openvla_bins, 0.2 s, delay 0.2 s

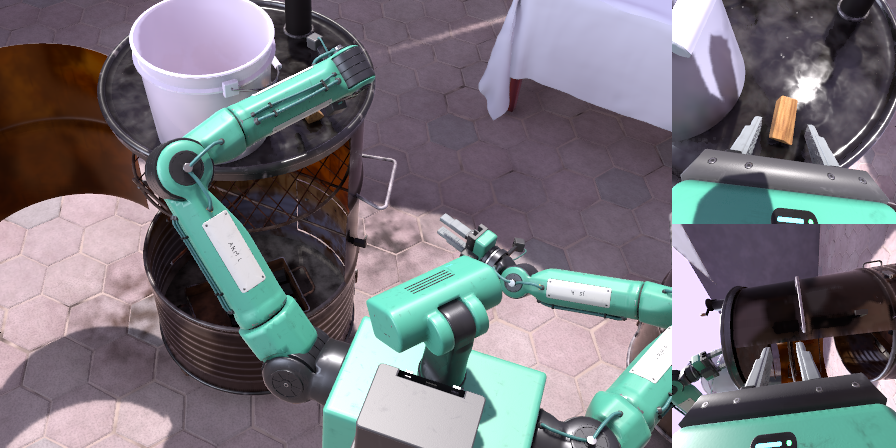R 245 5 1807, -71 -56 43, -2 63 78, 36. L -45 -245 1670, -35 18 92, 87 -30 39, 64. Camera 2065, 2 -67 -75

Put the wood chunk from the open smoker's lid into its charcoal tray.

128 128 128 128 128 128 83 128 129 130 128 128 128 149
